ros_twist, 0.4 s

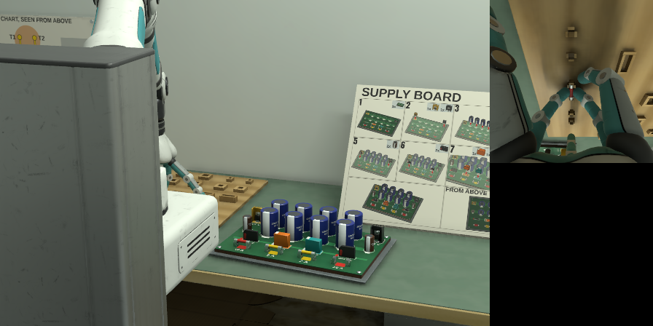R 660 257 26, 0 0 -100, 58 -81 0, 153, tips 0 -126 122, 29 -10 146, 6 8 148, -69 95 129, -9 -4 147. Base. Camera -782 -509 607, 89 34 -30, 35 -94 -1

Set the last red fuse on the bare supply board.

twist: {linear: {x: 0.000, y: 0.000, z: 0.000}, angular: {x: 0.00, y: 0.00, z: 0.00}}
gripper: {position: 0.149}
thumb: {thumb_x: 0.000, thumb_y: 0.000, thumb_z: 0.000}
index: {index_x: 0.000, index_y: 0.000, index_z: 0.000}
middle: {middle_x: -0.004, middle_y: -0.006, middle_z: -0.003}
ring: {ring_x: 0.000, ring_y: 0.000, ring_z: 0.000}
little: {little_x: 0.005, little_y: 0.005, little_z: -0.003}
cmd_vel: {linear: {x: 0.000, y: 0.000}, angular: {z: 0.000}}
